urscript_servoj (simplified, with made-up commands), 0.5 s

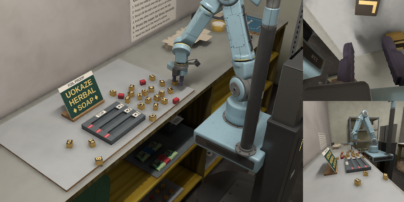R joints 24 19 37 139 -32 33 -55, 377 43 65, 0 0 -100, 98 -19 0, 37. Torso joints 439. Camera -496 1366 1064, 51 -64 -57, -78 -62 0
servoj([0.4267, 0.3234, 0.6526, 2.4228, -0.5650, 0.5722, -0.9563])
rq_move(124)
set_torso([0.439])

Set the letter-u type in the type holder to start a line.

servoj([0.4746, 0.3930, 0.6139, 2.3241, -0.6066, 0.6184, -1.0461])
